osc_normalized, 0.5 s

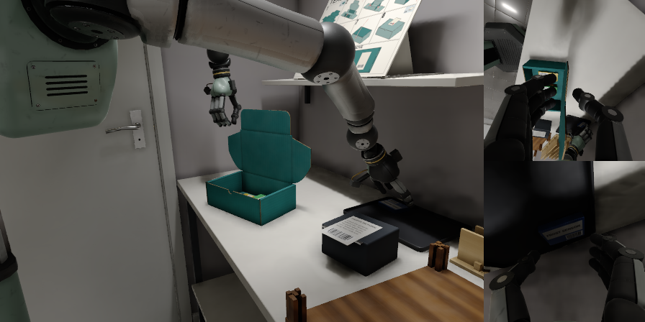R 797 -384 833, 54 -26 -80, 62 77 17, 80, tips 0 -49 145, 23 48 147, 0 48 147, -23 49 147. L 650 141 1037, -1 -13 -99, 100 -5 0, 25, tips 0 23 145, 23 -21 147, 0 -20 146, -23 -21 147. Base. Camera -128 -653 1186, 70 67 -26, 68 -73 -6

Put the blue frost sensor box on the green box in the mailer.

[0.018, 0.007, -0.115, 0.020, -0.006, -0.070, -0.10, 0.000, 0.027, -0.001, 0.000, -0.027, 0.000, 0.000, -0.025, 0.000, 0.000, -0.032, 0.000, 0.002, 0.000, -0.001, 0.000, 0.000, 0.000, 0.59, 0.000, 0.000, 0.000, 0.000, 0.000, 0.000, 0.000, 0.000, 0.000, 0.000, 0.000, 0.000, 0.000, 0.000, 0.000]
